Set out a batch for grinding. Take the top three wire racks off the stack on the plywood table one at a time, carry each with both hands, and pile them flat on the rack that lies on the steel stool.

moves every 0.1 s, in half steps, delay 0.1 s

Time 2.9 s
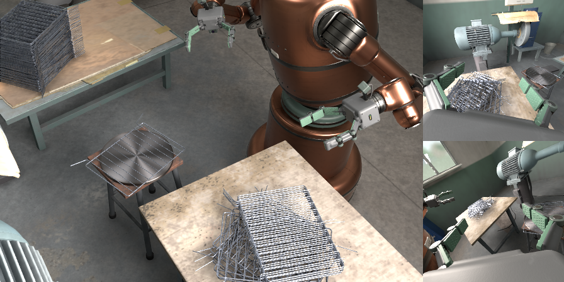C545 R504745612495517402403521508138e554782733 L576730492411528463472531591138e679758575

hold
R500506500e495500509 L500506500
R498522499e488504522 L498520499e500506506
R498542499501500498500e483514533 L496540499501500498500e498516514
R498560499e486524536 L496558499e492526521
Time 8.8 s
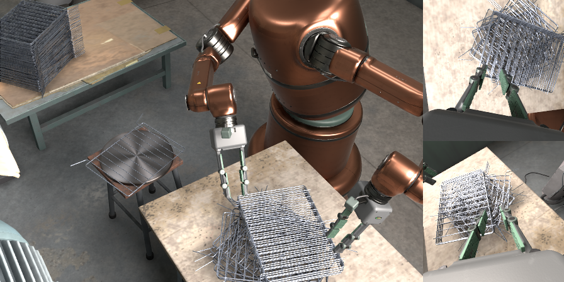C545 R526770475517572433403500475038e509739605 L592769434467594491475500597037e669720506

hold
hold
Le495528496
Le488556492
Le482578491
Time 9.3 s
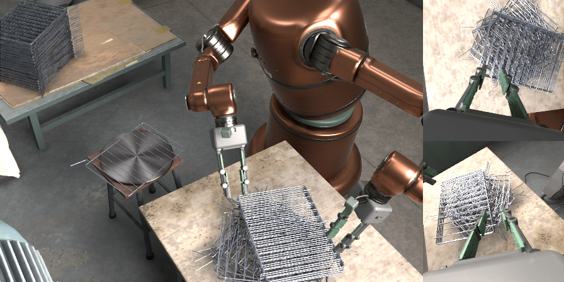C545 R526770475517572433403500475038e509739605 L592769434467594491475500597037e669721506

Le476582489
L499498502e472578488
Le468576487
Le464574488
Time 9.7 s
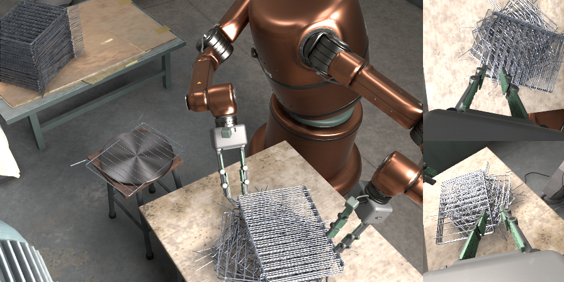C545 R526770475517572433403500475038e509739605 L592769434467594491475500597037e666735504

Le462568487
hold
hold
R499498502
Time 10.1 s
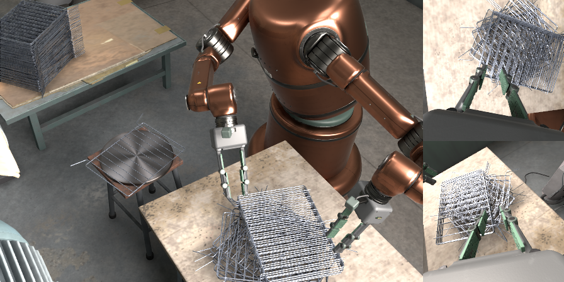C545 R526770475517572433403500475038e509739605 L592769434466594491475500597037e660746503

hold
hold
R503506503502500501478 L501504504
R507514504504500501500 L502512509499502502500e515500514
R513526506510500503500 L502524515496502505500e526504528
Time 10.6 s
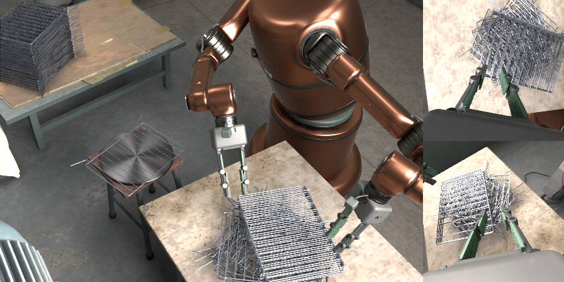C545 R526770475517572433403500475037e509739605 L592770434467594491475500597037e660746502

R516534509515500506500 L503530519495502509500e527516537
R518540509519502507500 L503536519494500513500e525532544
R518542509521502508500 L502536517494500515500e517544544
R517542505519502505500 L500538515494500513500e508546538
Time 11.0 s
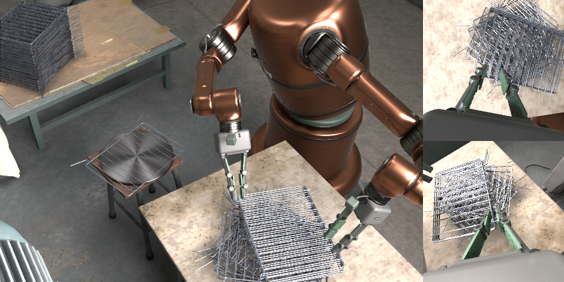C545 R528776476515578439403499476016e512738603 L592775437462592489476502597037e664749508

R512538503515500504500 L497534510495502509500e504540530
R506528500 L496526505
R502518499e508492494 L498518501
R501514498e501492498 L498512501
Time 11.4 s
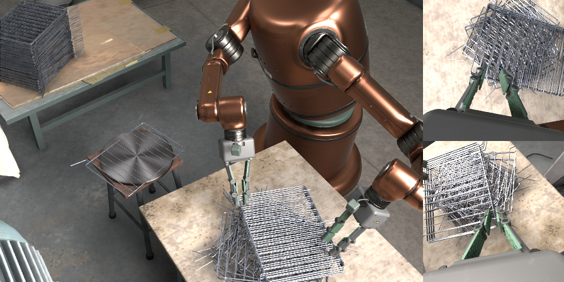C545 R530783476513583446403499476016e517735599 L592781439457589487476503597037e665756513

R499512498e498492499 L498510499
Re500496500 L500506500
hold
hold
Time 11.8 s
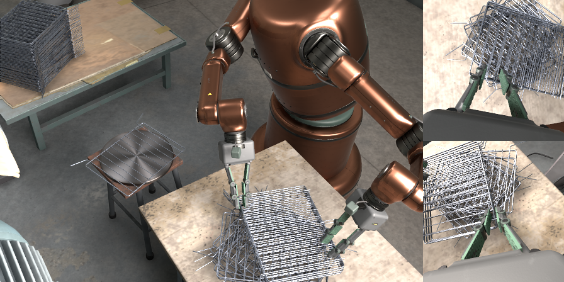C545 R530784476513583446403499476016e517734599 L591783439457589487476503597037e665757514

R500502500500500500485 L499500502500500500475
hold
hold
hold
hold
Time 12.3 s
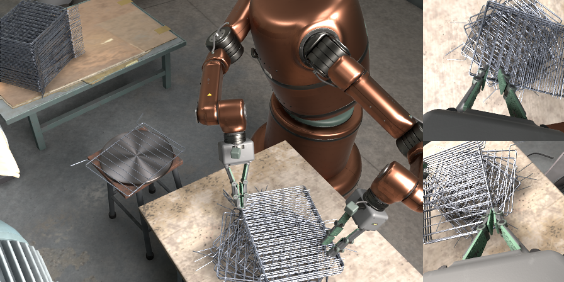C545 R530785476513583446403499476004e517734599 L591783439457589487476503597027e665757514

hold
R501498502 L500498500
R501490502 L500490500
R502480501 L500480500
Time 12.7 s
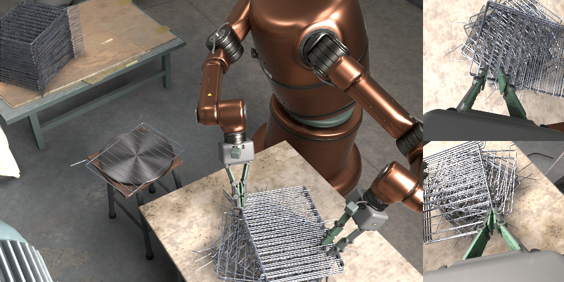C545 R530785476513583446403499476003e517734599 L591783439457589487476503597027e665757514

R502464501 L499462502
R502452501 L499450502
R501450502 L499450502
R501458502 L499458502
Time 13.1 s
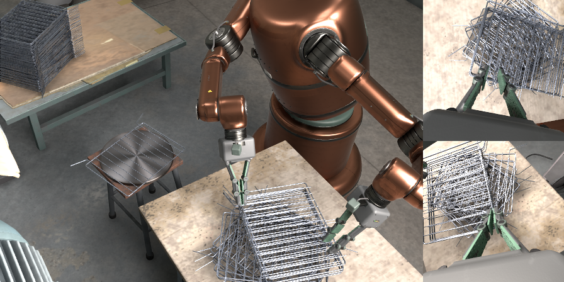C545 R530780476512583446403499476003e517731599 L592778439457590487477503597027e665754512

R502472501 L499474502
hold
hold
hold
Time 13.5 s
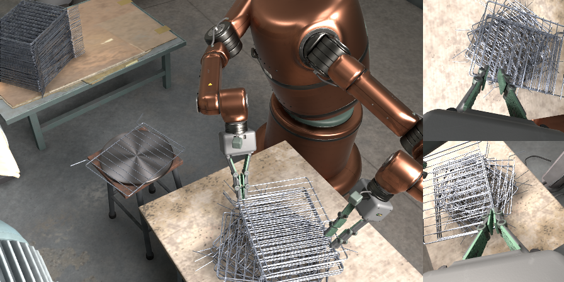C545 R530775476512583446403499476003e516728598 L591773439457589487477503597027e666751511

R493496509500502500500 L490498506
R483496518500504500500 L476496510498502499500
R464494534500508500500 L453494518498506499500
R448494546500510500500 L433492525500510500500e476504475
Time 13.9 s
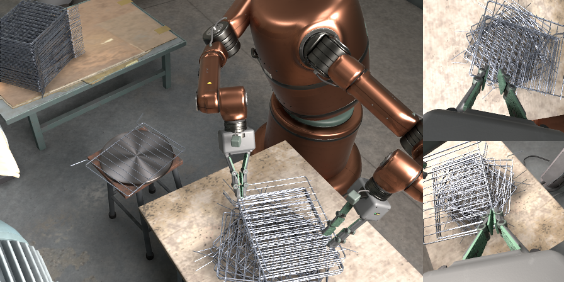C545 R529774478511583446403498477003e515729599 L589773439457589487477503597027e665751511

R431492564501514498500 L409490535500514500500e464504463
R417490577501516498500 L393490543500516500500e456500455
R408492587501518498500 L378490551500520500500e450498449
R403492589501518498500 L371492554500520500500e445494445
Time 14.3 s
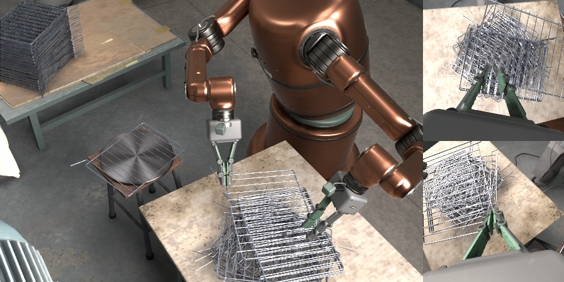C545 R517773488507583445401499486003e502733608 L574772445457590491485503599027e660751505

R404494592502518499500 L373494556500520500500e438498446
R404494592502518499500 L372494558502520501500e436492445
R408496593502520501500 L374496559501522502500e430490445
R408498593500520500500 L373496561501522502500e428488447
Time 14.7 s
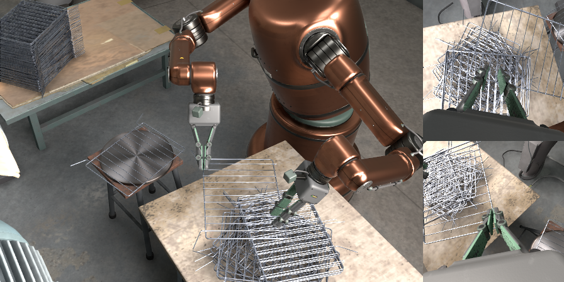C545 R500772504501583444400499497003e488736623 L552771454457590496496503600027e650750496

R410500593500520500500e449520586 L375496563499522502500
R412498594501518498500e453520587 L376496565500520500500
R415498597502520499500e458516586 L378496568500520500500
R417498597502520499500 L378498568502520501500
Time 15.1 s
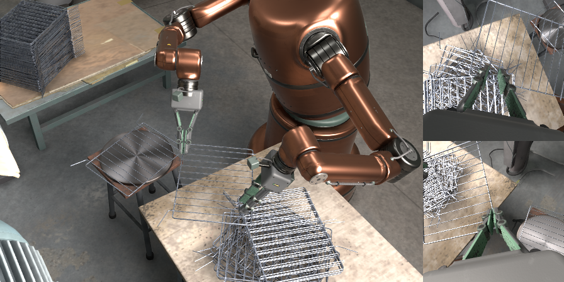C545 R484773520495583445400499509003e478740638 L530771465457590501508503600027e637747486

R419498598502520501500 L381498571501522502500
R421496599500520500500 L382498573501520502500
R423500599500520500500 L383500578501520502500
R424502602501520498500 L385502580499520502500
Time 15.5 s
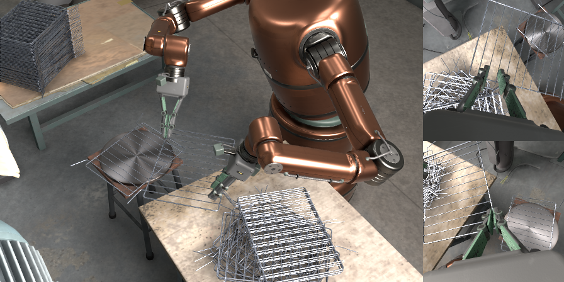C545 R470773537488583446402499520003e471742654 L509771477457590507520502598027e621741478

R426506602501518498500 L386506583499522502500
R430510603500518500500 L388510583501522502500e389476482
R433516602502520501500 L390516584501522502500e382498490
R434522602502520501500 L389520586501520502500e378526500
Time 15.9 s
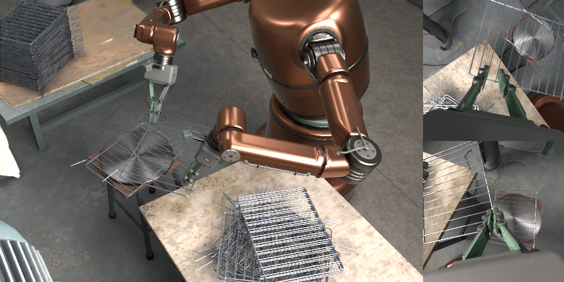C545 R458774555483583447405500531003e468744671 L490773490459590512531502595027e603733473

R435528600502520499500 L391528586501520502500
R437536601501520498500 L393534587501520502500
R442544598500518500500 L398544586501520502500
R447554595500518500500 L402554585501520502500
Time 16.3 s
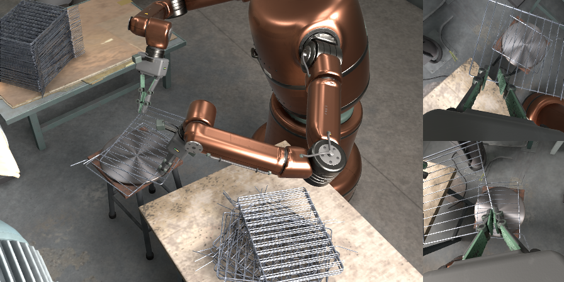C545 R447780572477584450409500542003e468746686 L471778504461591516542502591027e582738473

R452568591500518500500 L409568581501520502500
R459580582500520500500 L415580574501520502500
R468588570500520500500 L424590564501518502500
R478592558502518501500 L434594552501518502500
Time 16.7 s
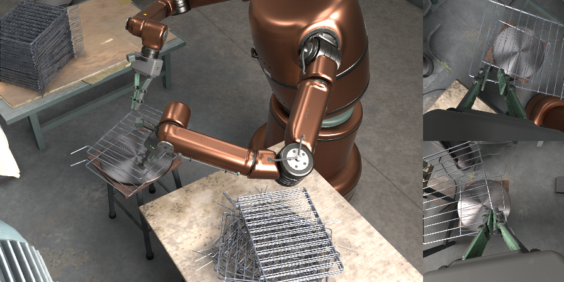C545 R439792587472584453415500552003e472751701 L455790517463590521552502585027e563748480

R488588542502516499500 L450590538502516501500
R494578528500512500500 L463580527501512502500
R500558516500510500500 L479560517501508502500
R502540509 L487542511501506502500
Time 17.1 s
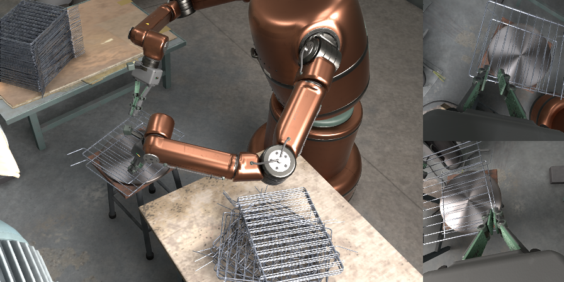C545 R436806594468584456420500560003e476757708 L446805523465590525560501580027e554756487

R503522503500504500500 L494526507
R502514501 L497516503
hold
L502504501500500500500
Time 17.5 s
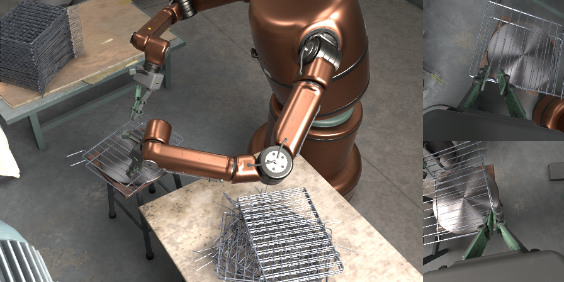C545 R437811596466584457421500562003e478760709 L445809524465590526562501579026e552759489

hold
L502500501
hold
L501500502
R502506499 L503508503e505514505
R504516499500500500500 L503520503
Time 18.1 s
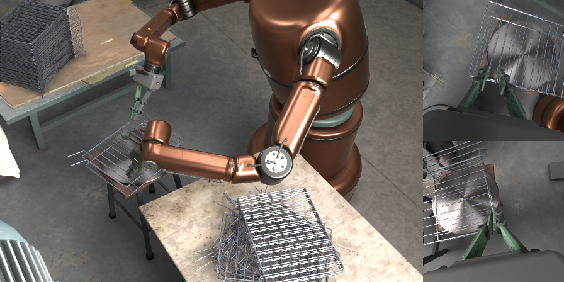C545 R437811596467584457421500562003e478760709 L445810524465590526562501579026e552759489

R508532502 L505536505502500501500
R508540502 L505546505
R508538502500500500500 L505544505502500501500
R504532499 L505536504502500501500
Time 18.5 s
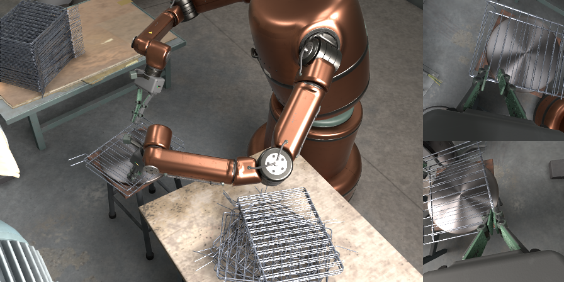C545 R437817596467584458421500562003e479762709 L446816525465590526562501578026e553762490

R502522499500500500500 L501524502
R501516498500500500510 L501518502502500501510
R501508498500500500509
hold
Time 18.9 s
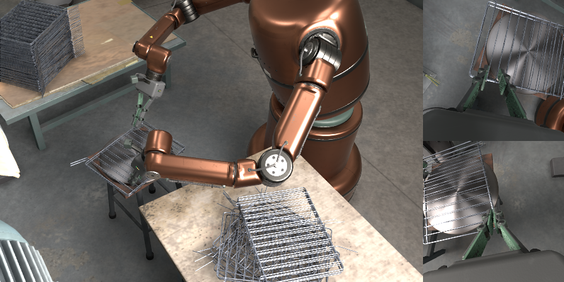C545 R438821596467584458421500562006e480764709 L446820525465590527562500578030e554764491

hold
L502500499
hold
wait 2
R500490500 L500486500
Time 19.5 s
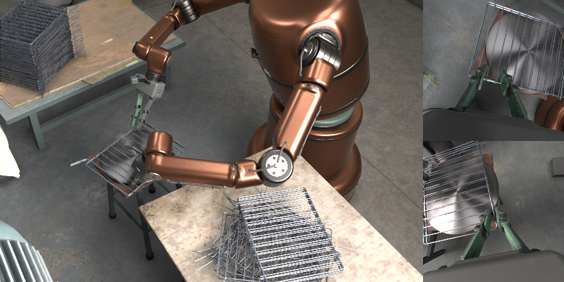C545 R438821596467584458421500562015e480765709 L446821525465590528562500578037e554765491

R501478498 L502474499
R504456493 L508452492
R511440482 L521436483
R520426464500498500500 L541420466500496500500
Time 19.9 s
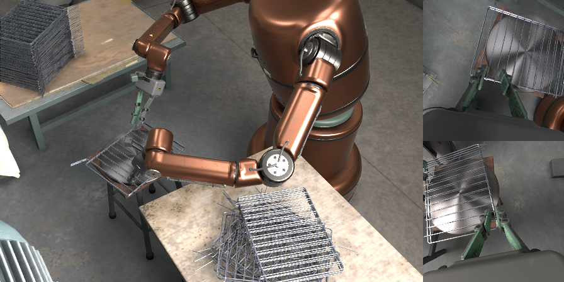C545 R438817595467584458421500562015e480763708 L447816524465590527562500578037e554764490

R529418448500494500500 L559412452498494499500
R535412433500490500500 L574408442500490500500
R539412426500486500500 L580410437500488500500
R543416419500482500500 L585412432500484500500e589442454
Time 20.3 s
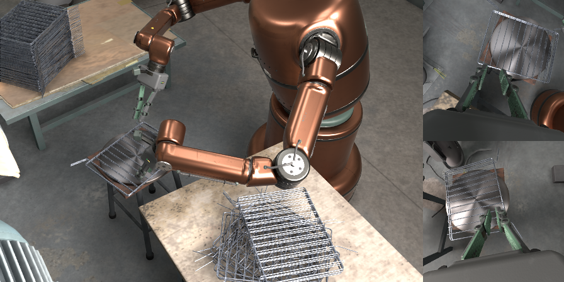C545 R443803587468584457419500559015e476759702 L457801516464590525559501581037e563756483

R546418417500480500500 L588416429501480498500e594438460
R549424414500478500500 L592422428501478498500e601434464
R551428412500476500500 L595428425501476498500e608428470
R555438407500476500500 L600438424500476500500e617428476
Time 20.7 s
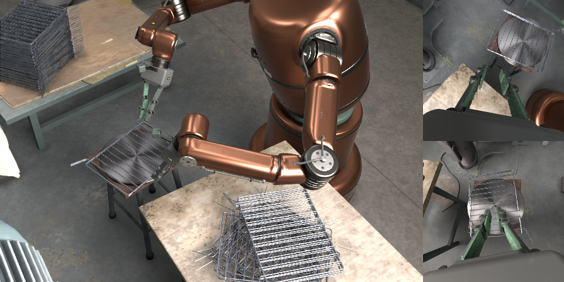C545 R451789572473584453413500549015e471753690 L472787504461590521549501587037e579745475

R557444406498476499500 L602446422500476500500e620430485
R560452402498476501500 L606454423500476500500e621446496
R563458401498476501500 L609462422499476498500e616472507
R565464400499476502500 L612468423499476498500
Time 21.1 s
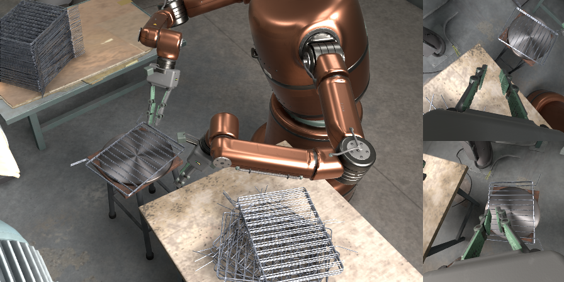C545 R460780556480584450407500536015e469748675 L489778491458589515536501593037e600734472

R569470401500476500500 L617474422499476498500
R571476401498476499500 L618480425500476500500
R573482402498476499500 L620484425498474499500
R575484402498476501500 L622488426498474499500
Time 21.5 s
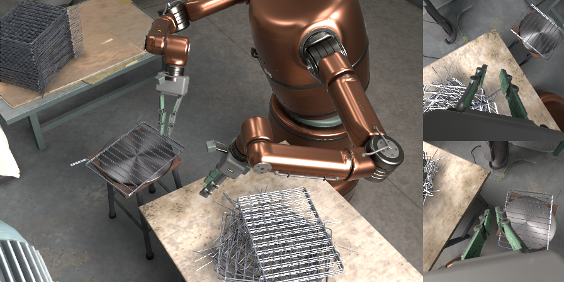C545 R472775539488584447402500522015e471744658 L509773479456589509522502597037e620735476

R577488403498476501500e533492410 L623492428499474498500
R580492406498474501500 L625496429501474498500
R581496408498474501500 L626500433501476498500
R583498409498476499500 L628500436498476499500
